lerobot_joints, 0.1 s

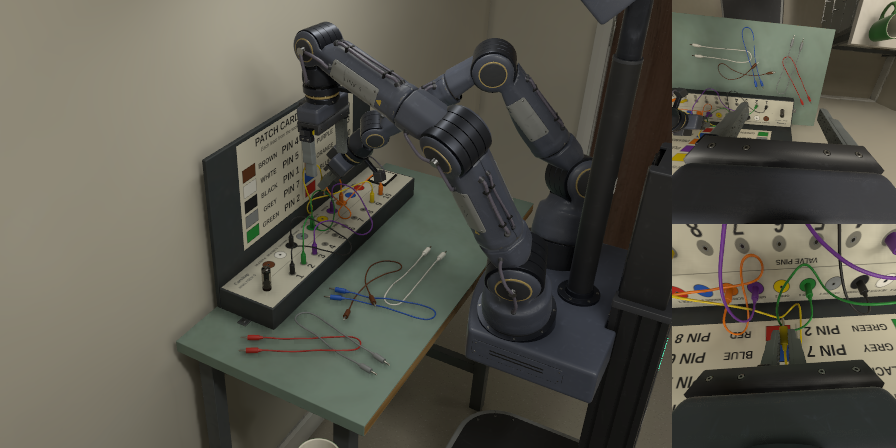R joints -43 51 -32 87 -17 20 33, 635 -35 169, 60 2 -80, -4 100 0, 11. L joints 15 17 34 63 -29 111 10, 435 281 433, -7 -1 -100, 1 100 -1, 100. Torso joints 517. Base. Camera -248 1397 1110, 43 -73 -53, -86 -51 0
{"right_j1.pos": -42.7, "right_j2.pos": 50.8, "right_j3.pos": -32.1, "right_j4.pos": 86.5, "right_j5.pos": -17.4, "right_j6.pos": 19.9, "right_j7.pos": 33.4, "right_grip.pos": 10, "left_j1.pos": 15.1, "left_j2.pos": 16.6, "left_j3.pos": 34.1, "left_j4.pos": 63.0, "left_j5.pos": -28.7, "left_j6.pos": 111.0, "left_j7.pos": 10.2, "left_grip.pos": 91, "t1.pos": 516.9, "forward.pos": 0.0, "left.pos": 0.0, "turn_left.pos": 0.0}

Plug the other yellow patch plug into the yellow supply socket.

{"right_j1.pos": -49.3, "right_j2.pos": 60.6, "right_j3.pos": -42.7, "right_j4.pos": 92.3, "right_j5.pos": -16.2, "right_j6.pos": 3.4, "right_j7.pos": 43.2, "right_grip.pos": 0, "left_j1.pos": 15.1, "left_j2.pos": 16.6, "left_j3.pos": 34.1, "left_j4.pos": 63.1, "left_j5.pos": -28.6, "left_j6.pos": 111.1, "left_j7.pos": 10.2, "left_grip.pos": 91, "t1.pos": 517.0, "forward.pos": 0.1, "left.pos": 0.0, "turn_left.pos": 0.0}
